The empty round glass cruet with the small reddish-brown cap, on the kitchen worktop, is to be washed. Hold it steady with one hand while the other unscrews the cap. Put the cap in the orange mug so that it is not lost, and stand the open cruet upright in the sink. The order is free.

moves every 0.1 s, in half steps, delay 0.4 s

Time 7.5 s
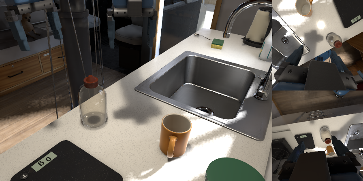C532 R440551386516598491554499584094e397525456 L498551388500600500402500483094e485518463

hold
R500500500497486501500 L500500500500514500500
R499500502493464503500 L500500500500536500500
R499500502490438505500 L499498502500562500500
R500498500486416508500 L499498502500586500500
R500498500485404509500 L500498500500596500500
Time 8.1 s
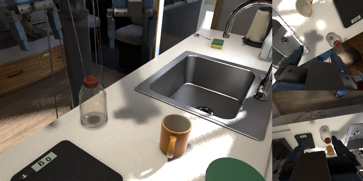C532 R440551385516598491553499585094e397525456 L498552388500600500401500484094e485518463

R499500502485400509500 L500500500500600500500
R499500502485400509500 L500500500500600500500
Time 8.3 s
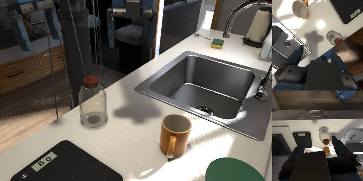C532 R440551386516598491537502593094e397526456 L498552388500600500400500501094e485518463

R500500500483400508500 L500500500500600500500
R500498500483406508500 L500498500500594500500
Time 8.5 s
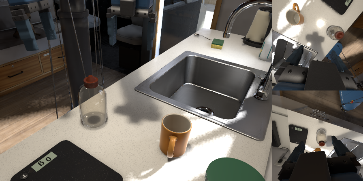C532 R440551385516598491503509600094e397525456 L498551388500600500407500536094e485518463

R499498502486418508500 L499498502500582500464
R502502501489436507500 L497498501500566500500
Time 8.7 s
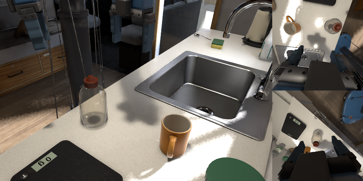C532 R440551386516598492466514593094e397525456 L498552388500600500426500568094e485518463

R506506499489454503500 L496498500498548499500
R513514499486464500500 L489496498497538501500
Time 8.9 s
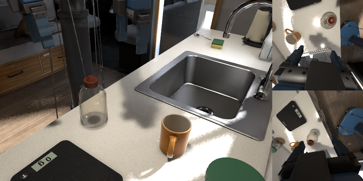C532 R440551385516598491434518573094e397525456 L498552388500600500457500590094e485517463

R517520499481470497500 L483496497497536501500
R523524498477474495500 L479496496497534498500
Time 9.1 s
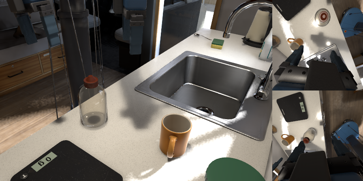C532 R440551386516598491415518550094e397525456 L498551388500600500484500599094e485517463

R527528498474476493500 L474494496495534497500
R528526501471476494500 L470494495494534498500
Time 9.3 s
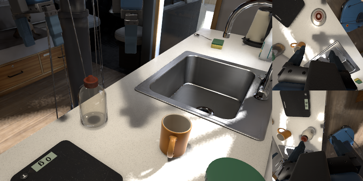C532 R440552385517598490410519538094e397526457 L498551388500600500497500600084e485518463

R525522502471478494500 L470494495496534500500
R525520502470478495500 L473494495497536498500
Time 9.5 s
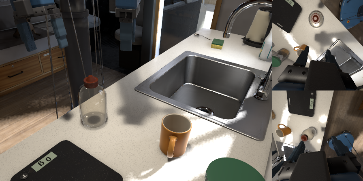C532 R443555385520597484405523523094e397528459 L496551387500600499515501599058e484518463

R526518504470478495500 L473492495495536497500
R524514508470480495500 L473494495495534497500
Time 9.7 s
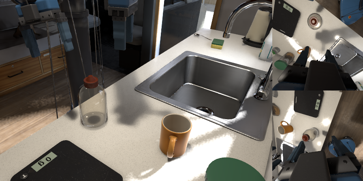C532 R446558385524594476404527511094e396532463 L493550386501600496528503596058e482519463

R521510508469480497500 L472494496495534497500
R520506510469480497500 L470492495495534497500
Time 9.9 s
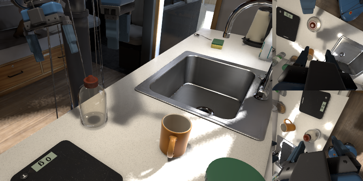C532 R449561385528590468405530500094e395536467 L489550386501600495540505591058e481519463

R519502514469480497500 L472494496495534497500
R518498516469482500500 L472494496495534497500
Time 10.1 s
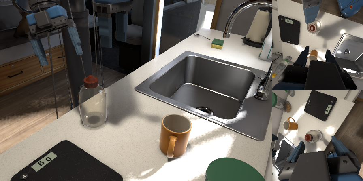C532 R451563385533586460406531488094e394539472 L486549385501600493552506585058e479520463

R517496518469482500500 L471494498495536497500
R514494518468482499500 L471492498495536497500
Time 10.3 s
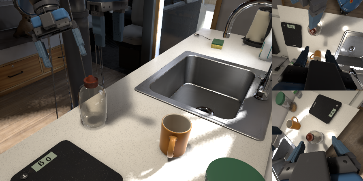C532 R453563386536582455407530480094e392543476 L484549385501600491561506579058e478520464

R512490522467482500500 L471492498495534497500
R509488523467482503500 L473494497496534495500
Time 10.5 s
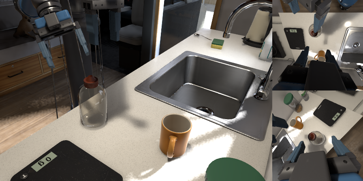C532 R455564387540575448409528470094e390546481 L481548384501599489571507571058e476521464

R508488521469482504500 L477494499496534495500
R505490518472484506500 L481494500498530496500
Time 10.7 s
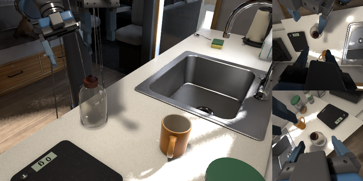C532 R458563390545567441412523458094e388548485 L477547384501599487582507557058e475521464

R504492512479488508500 L488498500498526496500
R501496506489492507500 L496500500498516499500
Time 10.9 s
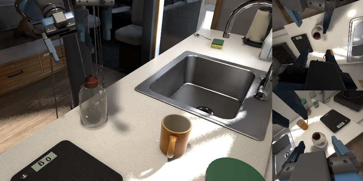C532 R459562392549560436415516450094e386550490 L474546384500599485589507546058e473522465

R502498501495496504500 L500500500500506500500
hold
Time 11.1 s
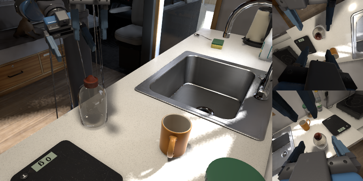C532 R460561394552553433419508443094e383552494 L471546383500599483594506534058e472522465

hold
hold
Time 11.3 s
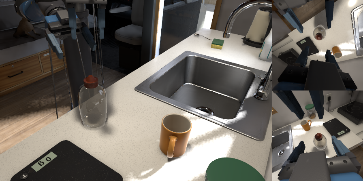C532 R460560395553550432420503440094e382553496 L470546383500599483596505527058e471523465

R499506502 L499504502
R499518502e500518500 L499516502e500518500
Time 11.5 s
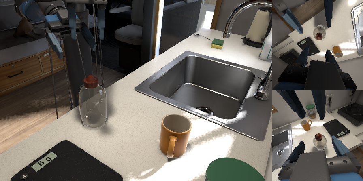C532 R460560396554550432421500438094e382553497 L470546383500598483597505524058e471523465

R500534500e500536500 L499534502e500536500
R500546500e500544500 L500546500e499546502
R499552497e499542502 L501552498e501546503
